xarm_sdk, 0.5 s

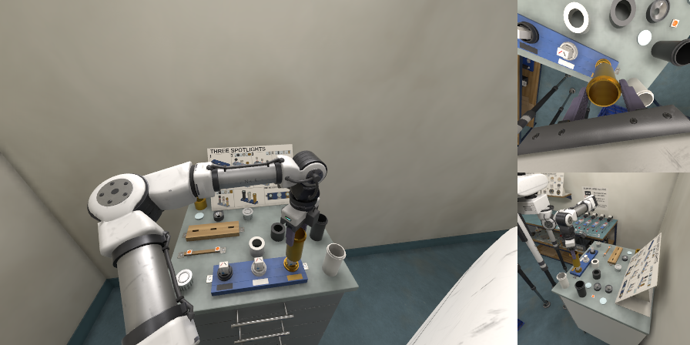R 491 -307 1070, 1 0 -100, 27 -96 0, 56. Base. Camera 249 -44 1485, 75 -42 -51, -49 -87 0
arm.set_servo_cartesian([491.5, -307.1, 1070.2, 179.7, -0.3, 15.7])
arm.set_gripper_position(429)
base.move(0.0, 0.0, 0.0)

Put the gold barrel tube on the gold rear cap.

arm.set_servo_cartesian([492.6, -305.1, 1038.5, 179.7, -0.3, 15.7])
arm.set_gripper_position(352)
